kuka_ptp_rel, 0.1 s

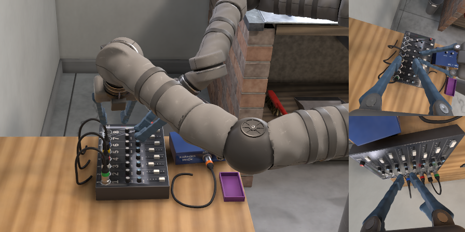R joints 89 22 -104 102 -158 79 -119, 631 -11 927, 63 12 -77, -19 98 0, 17. L joints 83 24 -75 68 -110 85 -58, 691 48 1006, 16 -48 -86, -96 -29 -2, 33. Camera 457 1151 1727, 7 -84 -54, -99 -10 4

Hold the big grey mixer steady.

L: PTP_REL {A1 -0.09, A2 -0.75, A3 0.08, A4 -1.45, A5 0.07, A6 -0.40, A7 0.02}
